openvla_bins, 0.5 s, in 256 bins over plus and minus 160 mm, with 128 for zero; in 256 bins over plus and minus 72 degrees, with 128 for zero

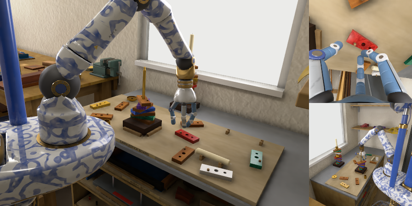R 121 84 986, 1 98 20, 74 13 -66, 35, tips 0 -56 147, 9 5 147, -8 5 146. Base. Camera 499, 5 -93 -36

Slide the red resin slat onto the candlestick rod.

135 122 148 130 38 107 62 128 128 128 128 128 128 128 128 128 128 128 128
